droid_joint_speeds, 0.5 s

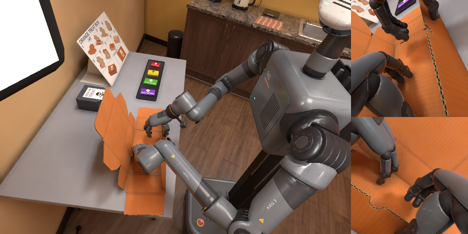R joints 15 30 -51 117 2 -79 56, 485 -52 61, -2 0 -100, 99 11 -1, 53, tips 17 8 124, 26 78 125, 6 77 124, -15 78 121. L joints 18 31 -35 104 51 -63 -25, 520 72 18, 2 0 -100, -42 91 -1, 79, tips 17 2 124, 28 -93 126, 6 -94 124, -16 -91 121. Torso joints 713. Base. Camera 446 525 804, -4 -69 -73, -99 -7 12

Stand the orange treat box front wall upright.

[-0.22, 0.14, 0.09, 0.18, 0.12, 0.22, 0.04, 0.55, -0.001, -0.002, 0.000, -0.003, -0.018, 0.000, 0.000, -0.015, 0.000, 0.001, -0.017, 0.000, 0.00, 0.00, 0.00, 0.01, -0.01, -0.01, 0.01, 0.33, 0.000, -0.004, 0.002, 0.000, 0.004, 0.001, 0.000, 0.000, 0.000, 0.000, 0.000, 0.000, -0.001, 0.000, 0.000, 0.000]
